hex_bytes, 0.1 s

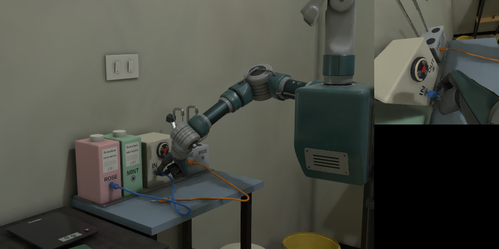R -94 446 1557, -72 64 27, 59 35 73, 6, tips 14 33 124, 16 64 126, 7 45 62, -10 43 56, -22 42 51. Base. Camera 511, 0 18 98, 100 1 0

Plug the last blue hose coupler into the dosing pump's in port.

800800800800800800EAE800800800806818804800800800800800800800800800804800801
